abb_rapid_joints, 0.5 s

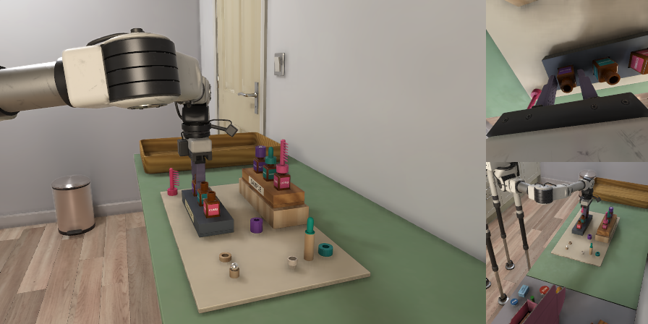R joints 14 98 -97 105 -84 81 -106, 631 301 63, 0 0 -100, 28 -96 0, 40. Torso joints 633. Base. Camera 706 -551 355, 4 96 -27, 100 -4 0
MoveAbsJ [14.4,98.3,-97.5,105.2,-83.8,80.7,-106.3], vmax, fine, tool0;
g_MoveTo 40.1;
Set_torso [633.2];
Set_base [0.0,0.0,0.0];

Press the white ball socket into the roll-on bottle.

MoveAbsJ [15.5,101.5,-93.4,105.1,-79.7,83.8,-106.9], vmax, fine, tool0;
g_MoveTo 31.1;
Set_base [0.1,0.0,0.0];
